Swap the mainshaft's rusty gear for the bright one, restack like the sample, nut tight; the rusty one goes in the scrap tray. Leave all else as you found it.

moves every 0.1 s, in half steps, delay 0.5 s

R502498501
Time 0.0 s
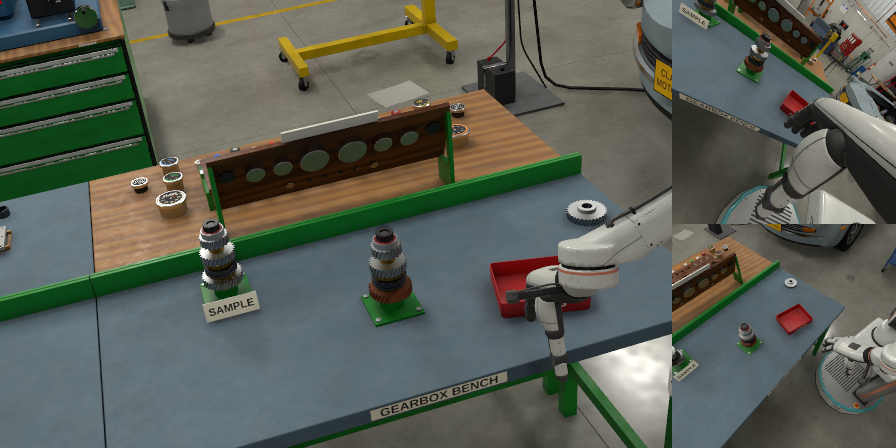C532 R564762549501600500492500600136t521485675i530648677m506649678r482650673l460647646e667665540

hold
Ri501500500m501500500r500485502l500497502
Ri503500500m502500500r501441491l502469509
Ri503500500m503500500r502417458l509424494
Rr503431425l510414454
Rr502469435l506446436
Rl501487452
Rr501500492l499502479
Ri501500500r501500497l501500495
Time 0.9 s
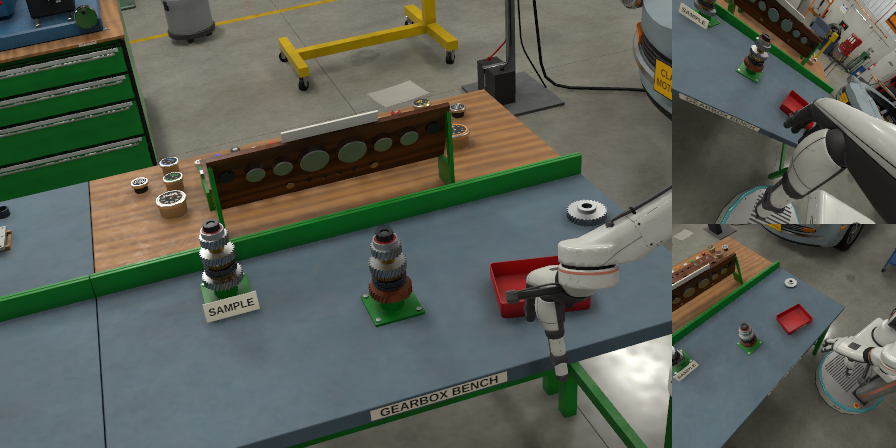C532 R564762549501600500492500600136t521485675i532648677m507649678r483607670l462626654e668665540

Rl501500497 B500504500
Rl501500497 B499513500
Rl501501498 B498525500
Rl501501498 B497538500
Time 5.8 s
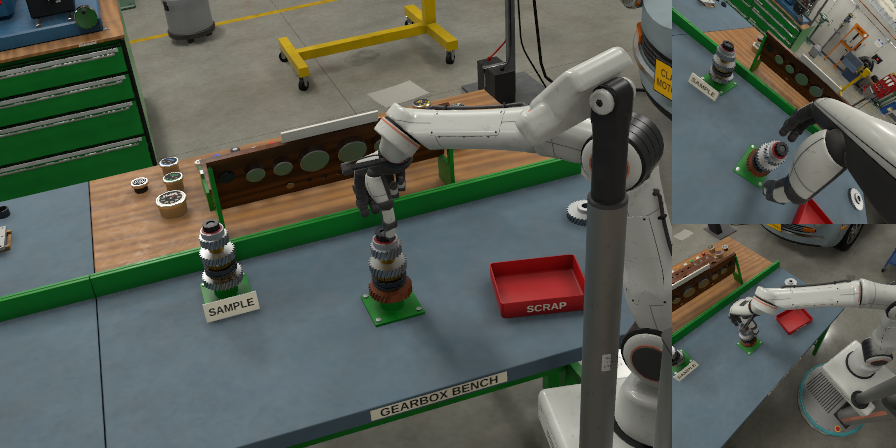C532 R494744639501600499466502594089t521511677i534622678m509622678r486557594l470556585e591668547

hold
R503500497t500503500i500497500m500497500
R506514499t500509500i500492500m500492500
R511530502t500512500i500488500m500488500
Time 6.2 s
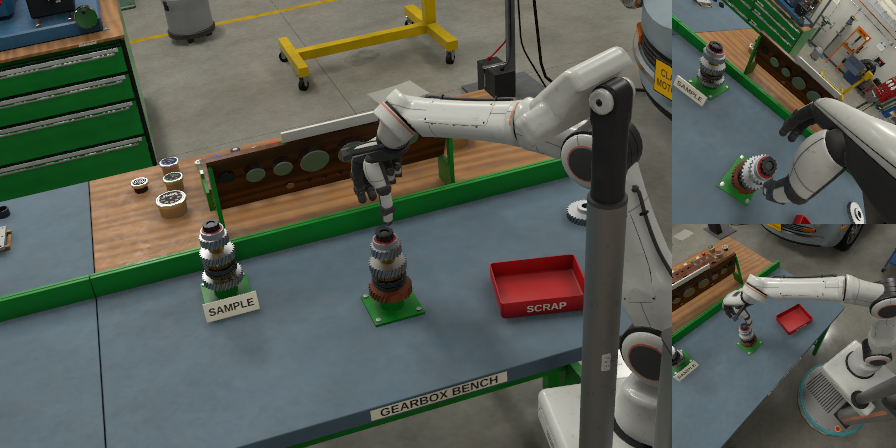C532 R493744652501600499464501593090t521511677i534622678m509622678r486557594l470556585e586671554

R512544505t500511500i500488500m500488500
R514550507500502502500t500503500i500498500m500498500r500500499
R511550503t501516498i499493499m500493498r500500497l501500497
R506544501t500501500i500497500m500497500r499500500l501500500
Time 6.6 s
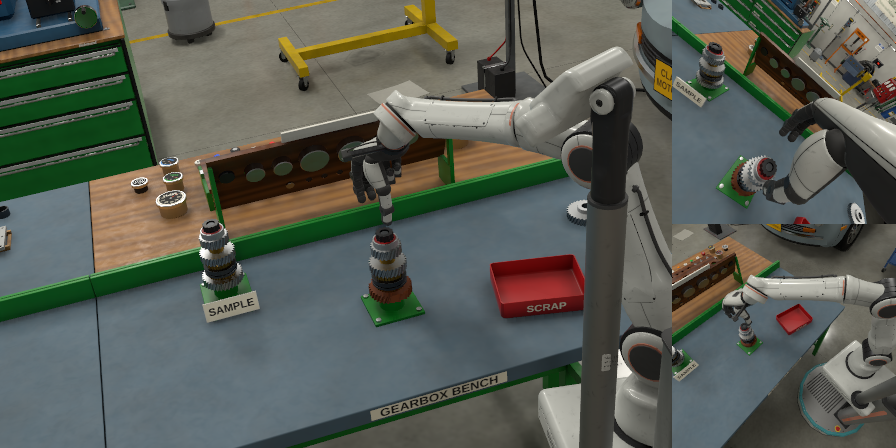C532 R493744652500600500464500593089t521512677i534621678m509622678r486557594l470556585e586671553

R504534499t500502500i500498500m500498500r500500501
R504526499t499495501i501501500m500501501
R502510500502502500500
R501500498
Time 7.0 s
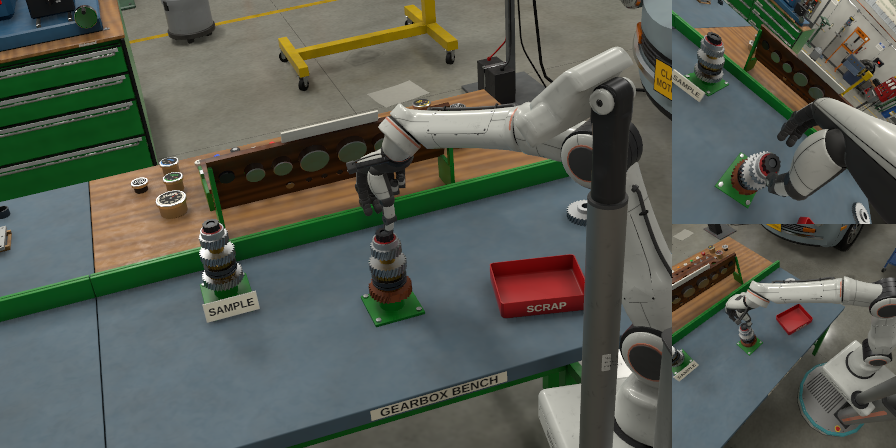C532 R495753653500600500465500594064t522524677i534609678m509609678r486557594l470556585e586671554

R501496498500500500500
Rt500503500i500498500m500498500
Rt500509500i500493500m500492500
Rt500513500i500489500m500488500
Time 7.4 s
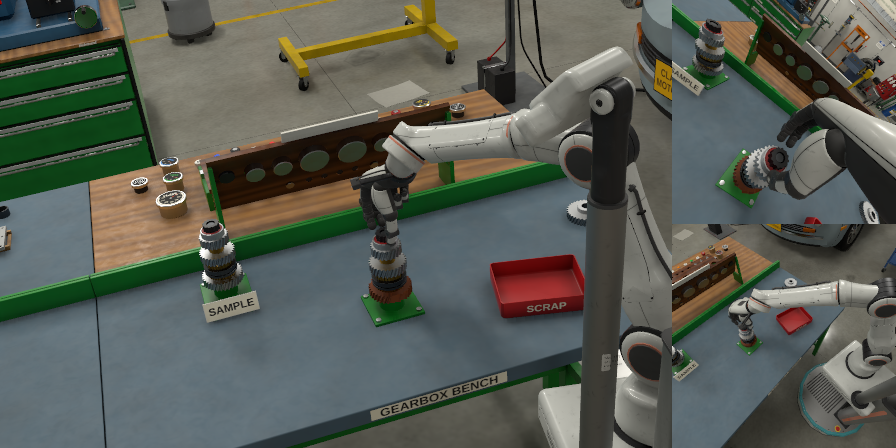C532 R496762654500600500465500594058t522528676i533606678m509607677r486557594l470556585e585672555

Rt500512500i500489500m500488500
Rt500502500i500489500m500488500
Rt500503499i499501500m500500499
Rt502520494i499496498m500493496r500500497l500500497
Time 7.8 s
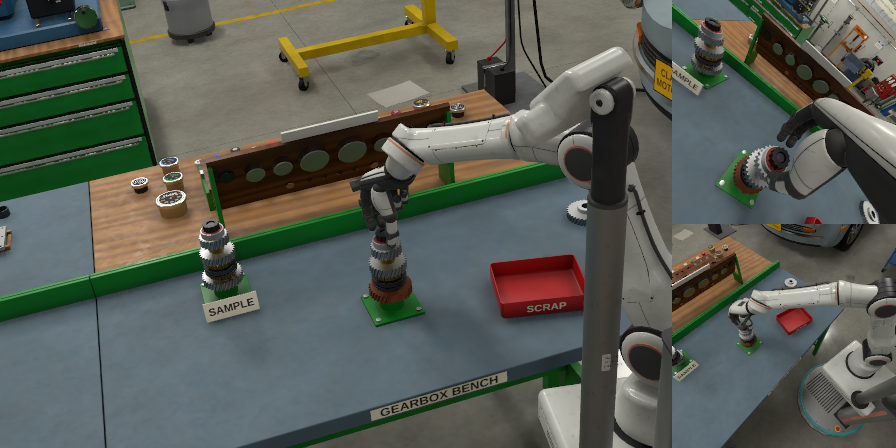C532 R496762654500600500466500594058t521527677i534606678m509606678r486557594l470556585e585672555

Rt503536488i498490496m499486493r500500496l500500496
R502498500500496500500t504542485i498484495m499481492r500500496l501500496
R502498500500478500500m499479492r500500496l501501496
R500498500500460500500t504541485i498484495m499478491r500500496l501501496
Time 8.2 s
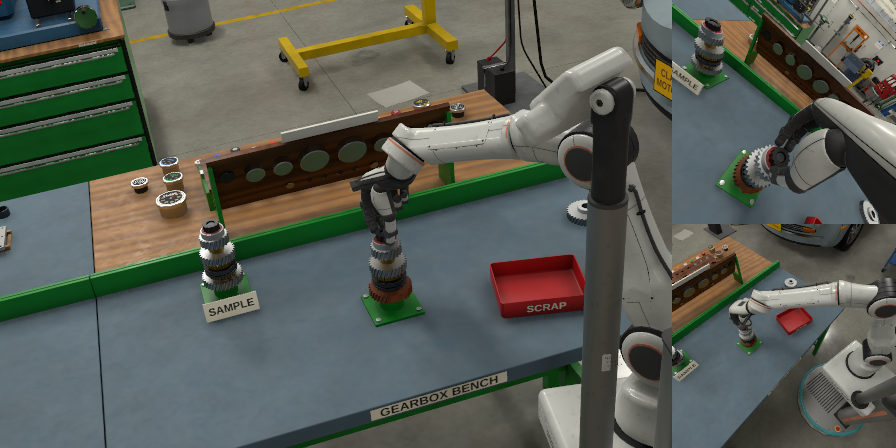C532 R496762654500600500466500594037t521536677i534593678m509595679r486557594l470556585e585672555

R500498500500450500500r500500496
R498498500498450500500t499541485r499501496l500501497
R500500500498450500500i498483495m501488496r499501496l500501497
R500500498498452500500
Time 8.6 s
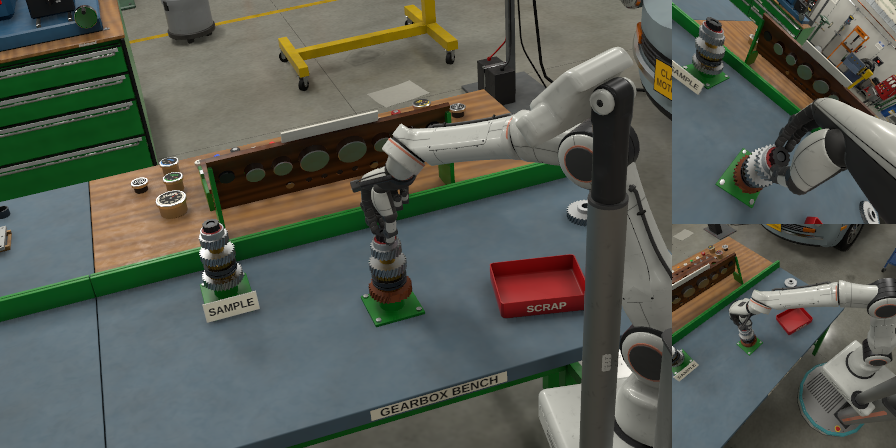C532 R496762653500600500465500593033t521539676i533591676m508595678r486557590l470556581e585672555

R500500498499452502500t494541484r500501497l500501497
R498500499498448500500
R498500499498456500500t493540484r500502498l500501498
hold
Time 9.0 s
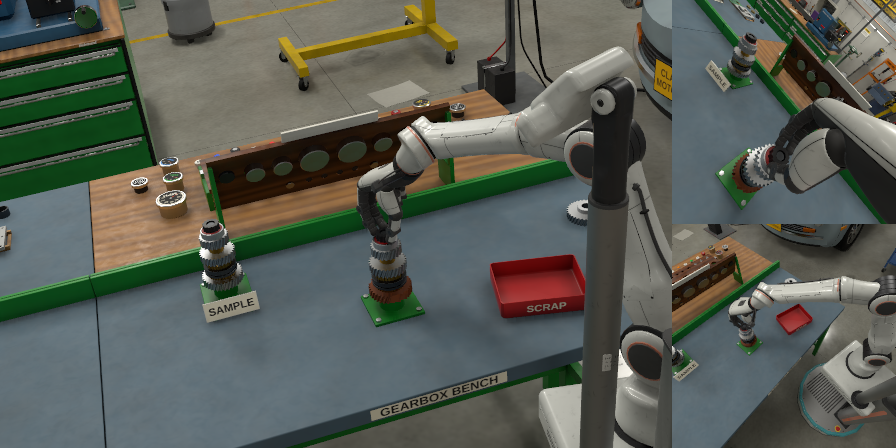C532 R496762654501600501437500578028t528540676i532591676m507587675r486557585l470557577e588671556

hold
Rm500486494r499502499
hold
R500500502500502498500t500521494i499492498m500492497r500501500
